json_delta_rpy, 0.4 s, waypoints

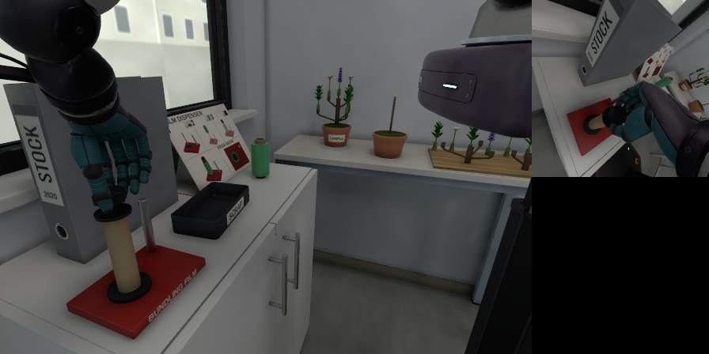R 574 148 178, 0 0 -100, 43 -90 0, 33, tips 15 22 124, 22 71 125, 4 69 124, -12 66 122, -27 68 109. Base. Camera 293 467 344, 19 -91 -36, -98 -19 -1

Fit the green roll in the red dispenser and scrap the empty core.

{"arm": {"position": {"x": -1.3, "y": 0.1, "z": 1.1}, "rotation": {"roll": -0.1, "pitch": 0.1, "yaw": 56.6}, "grip": 0.20, "thumb": {"thumb_x": 3.4, "thumb_y": 33.0, "thumb_z": -11.2}, "index": {"index_x": -1.8, "index_y": -18.3, "index_z": -5.3}, "middle": {"middle_x": -0.1, "middle_y": -7.2, "middle_z": -2.2}, "ring": {"ring_x": 0.0, "ring_y": -0.1, "ring_z": 0.0}, "little": {"little_x": 0.1, "little_y": -0.2, "little_z": 0.0}}, "base": {"forward": -0.2, "left": -0.4, "turn_left": 0.0}}
